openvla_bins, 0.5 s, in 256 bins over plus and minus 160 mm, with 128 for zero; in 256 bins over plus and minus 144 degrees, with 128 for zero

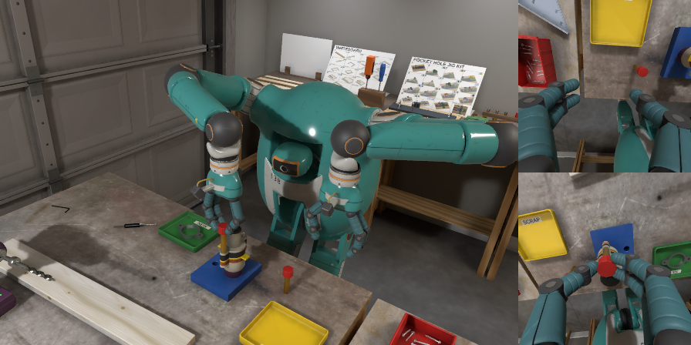R -79 122 930, -4 89 46, -73 -33 59, 14, tips 0 -16 145, 12 16 146, -12 16 146. L 159 146 871, -4 89 46, -82 -29 49, 68, tips 0 44 145, 12 -42 146, -12 -42 146. Base. Camera 721, 4 -89 -45

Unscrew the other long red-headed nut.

128 127 129 130 82 105 1 128 125 130 128 131 130 128 131 130 128 128 128 128 128 128 139 128 128 128 128 128 128 128 128 128 128 128 128
